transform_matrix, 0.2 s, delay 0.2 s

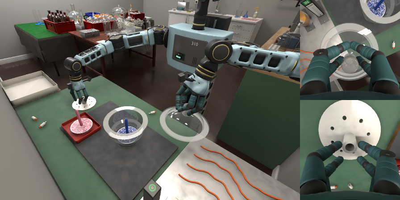R 599 -406 44, 9 1 -100, -9 100 0, 30, tips 19 -23 131, 19 23 131, -19 23 131, -19 -22 131. L 458 203 250, 34 -16 -93, -44 -90 0, 0, tips 19 6 129, 19 -6 128, -19 -20 131, -19 20 131. Base. Camera 855 392 602, -60 -53 -60, -68 73 3
right matrix: -0.993 -0.085 0.088 0.599 -0.084 0.996 0.011 -0.406 -0.088 0.004 -0.996 0.044; gripper: 0.030; thumb: 0.019 -0.023 0.131; index: 0.019 0.023 0.131; middle: -0.019 0.023 0.131; ring: -0.019 -0.022 0.131
left matrix: 0.831 -0.443 0.337 0.458 -0.411 -0.897 -0.164 0.203 0.375 -0.002 -0.927 0.250; gripper: 0.000; thumb: 0.019 0.006 0.129; index: 0.019 -0.006 0.128; middle: -0.019 -0.020 0.131; ring: -0.019 0.020 0.131
base: 0.000 0.000 0.000

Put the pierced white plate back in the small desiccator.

right matrix: -0.992 -0.085 0.091 0.599 -0.084 0.996 0.010 -0.405 -0.091 0.002 -0.996 0.040; gripper: 0.008; thumb: 0.019 -0.011 0.128; index: 0.019 0.008 0.127; middle: -0.019 0.007 0.127; ring: -0.019 -0.006 0.127
left matrix: 0.832 -0.443 0.335 0.457 -0.411 -0.897 -0.164 0.203 0.373 -0.002 -0.928 0.252; thumb: 0.019 0.003 0.127; index: 0.019 0.000 0.125; middle: -0.019 -0.008 0.126; ring: -0.019 0.008 0.126
